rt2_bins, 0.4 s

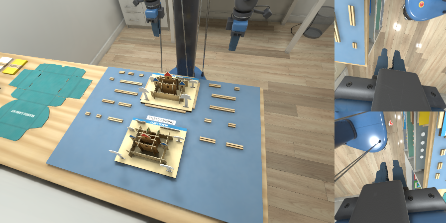R 272 -71 963, 1 1 -100, 100 0 1, 15. L 332 301 965, 1 0 -100, -100 0 -1, 15. Base. Camera 980 225 1421, -48 -22 -85, -27 96 -9

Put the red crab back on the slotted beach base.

0 128 128 128 128 128 128 215 128 128 128 128 128 128 216 68 128 128
